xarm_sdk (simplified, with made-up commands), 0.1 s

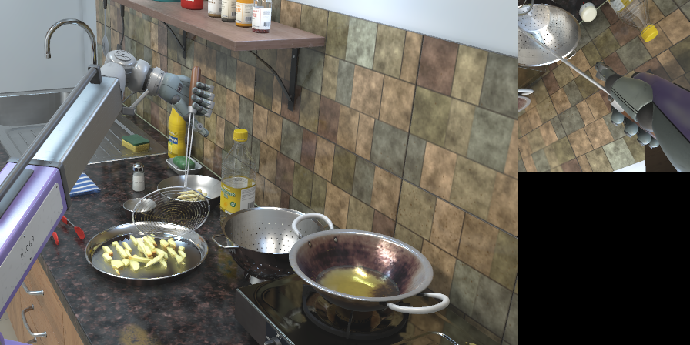R 191 760 394, 95 -30 2, 27 80 -53, 0, tips 64 96 79, 21 35 70, 5 30 65, -11 28 62, -27 33 63. Camera 612 -576 799, -21 91 -37, 97 25 6
arm.set_servo_cartesian([190.7, 760.4, 393.8, -88.1, 57.7, -106.1])
arm.set_gripper_position(0)
arm.move_thumb(64.3, 95.6, 79.1)
arm.move_index(21.3, 35.0, 70.3)
arm.move_middle(5.2, 30.1, 65.1)
arm.move_ring(-11.0, 28.2, 61.8)
arm.move_little(-26.9, 32.6, 62.7)

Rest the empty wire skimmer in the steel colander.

arm.set_servo_cartesian([216.2, 723.1, 418.2, -94.5, 65.2, -117.9])
arm.move_thumb(64.1, 96.1, 80.0)
arm.move_index(21.5, 35.2, 67.1)
arm.move_middle(5.2, 30.6, 61.1)
arm.move_ring(-11.2, 28.8, 59.0)
arm.move_little(-26.9, 32.8, 61.0)
